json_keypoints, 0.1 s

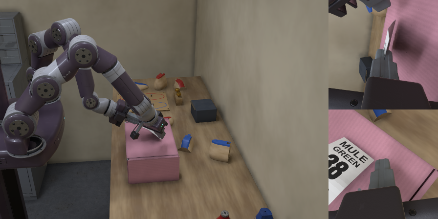R 548 -61 172, 38 41 -83, 73 -68 0, 0. L 468 6 196, 87 2 -50, -50 -1 -87, 0. Base. Camera 421 -1293 949, 10 88 -47, 99 -11 0
{"right": {"points": [502.7, -109.8, 271.7, 540.6, -54.3, 171.8, 555.2, -67.9, 171.8]}, "left": {"points": [364.0, 3.7, 256.3, 462.9, 5.9, 187.5, 473.0, 6.1, 205.1]}, "base": [0.0, 0.0, 0.000]}

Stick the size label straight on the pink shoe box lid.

{"right": {"points": [502.4, -110.0, 271.7, 540.4, -54.5, 171.9, 555.0, -68.1, 171.9]}, "left": {"points": [365.0, 4.3, 256.4, 464.0, 6.5, 187.8, 473.9, 6.7, 205.1]}}
